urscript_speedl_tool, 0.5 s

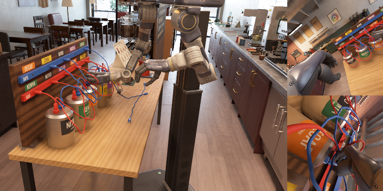R -326 499 1473, -91 7 42, -42 -3 -91, 10, tips 14 37 124, 20 63 127, 3 61 126, -13 56 123, -28 55 109. L 14 335 998, -46 88 14, 88 47 -9, 26, tips 15 -26 124, 21 -67 125, 4 -67 125, -12 -68 122, -28 -69 109. Base. Camera 734, 2 37 93, 100 -4 0

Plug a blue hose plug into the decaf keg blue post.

speedl(in_tool([0.018, -0.001, 0.000, -0.01, -0.01, 0.11]), a=5) # right
rq_move(255) # right
set_thumb([0.000, 0.000, 0.000]) # right
set_index([0.000, 0.000, 0.000]) # right
set_middle([0.000, 0.000, 0.000]) # right
set_ring([0.003, -0.013, -0.007]) # right
set_little([0.000, -0.002, 0.000]) # right
speedl(in_tool([0.000, 0.001, -0.001, 0.00, 0.00, 0.00]), a=5) # left
rq_move(184) # left
set_thumb([0.000, 0.000, 0.000]) # left
set_index([0.000, 0.000, 0.000]) # left
set_middle([0.000, 0.000, 0.000]) # left
set_ring([0.000, 0.000, 0.000]) # left
set_little([0.000, 0.000, 0.000]) # left
set_base([0.000, 0.000, 0.000])
